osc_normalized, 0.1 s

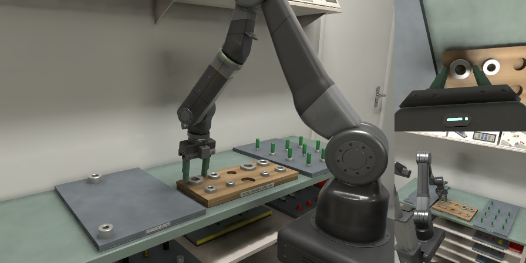R 524 70 51, 14 -2 -99, -9 -100 0, 62. Base. Camera -213 694 420, 74 -64 -23, -65 -76 0

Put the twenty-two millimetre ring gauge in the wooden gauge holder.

[0.044, 0.043, 0.051, 0.000, 0.000, 0.000, -0.08, 0.000, 0.000, 0.000]
